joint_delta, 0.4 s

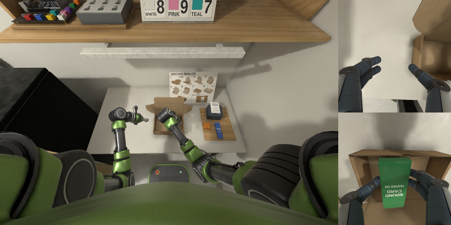R joints -36 5 96 -37 -111 -68, 454 -27 113, 13 8 -99, -11 99 7, 53, tips 0 -36 145, 12 35 146, -12 33 146. L joints 11 -7 116 43 -98 82, 468 214 161, 31 0 -95, -2 -100 0, 59, tips 0 39 145, 12 -37 146, -12 -37 146. Torso joints 735. Base. Head 0 60. Camera 100 1 924, 50 0 -87, 0 -100 0

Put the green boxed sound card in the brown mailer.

R510511387518584558485t500514497i500489498m500491498 L500500500500500500500t500500500i500500500m500500500 B500500500
